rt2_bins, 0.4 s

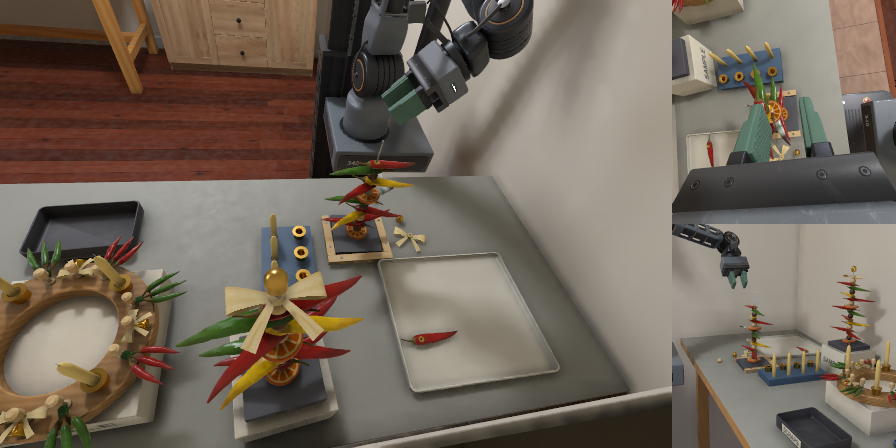R 393 -63 1115, 4 -70 -71, -100 -5 -1, 32. Base. Camera 854 -263 1392, -59 18 -78, 13 98 13

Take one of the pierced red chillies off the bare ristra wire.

0 162 107 132 128 129 130 168 128 128 128
